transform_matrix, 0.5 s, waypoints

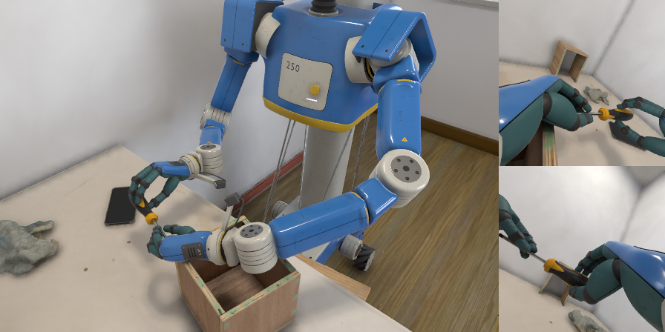R 635 -108 858, 88 -1 -47, 46 -17 87, 26, tips 14 26 124, 23 66 125, 6 67 125. L 670 1 860, -28 -88 -38, -95 31 -2, 4, tips 16 -38 124, 23 -55 125, 6 -58 125. Base. Camera 1004 483 1443, -64 -49 -59, -61 79 0
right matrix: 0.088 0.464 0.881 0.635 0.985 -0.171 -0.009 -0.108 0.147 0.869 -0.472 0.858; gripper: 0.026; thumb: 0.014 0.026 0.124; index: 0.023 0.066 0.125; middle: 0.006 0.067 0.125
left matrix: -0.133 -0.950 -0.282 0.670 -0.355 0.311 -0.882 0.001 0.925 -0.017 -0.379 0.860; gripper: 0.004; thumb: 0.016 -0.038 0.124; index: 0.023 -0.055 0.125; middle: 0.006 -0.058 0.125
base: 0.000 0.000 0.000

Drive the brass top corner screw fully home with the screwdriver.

right matrix: 0.200 0.843 0.499 0.639 0.951 -0.289 0.107 -0.107 0.234 0.453 -0.860 0.862; gripper: 0.011; thumb: 0.017 0.051 0.115; index: 0.022 0.055 0.121; middle: 0.005 0.055 0.120
left matrix: -0.110 -0.950 -0.291 0.669 -0.327 0.311 -0.893 0.000 0.939 -0.003 -0.345 0.852; gripper: 0.008; thumb: 0.015 -0.036 0.124; index: 0.023 -0.059 0.125; middle: 0.006 -0.059 0.125
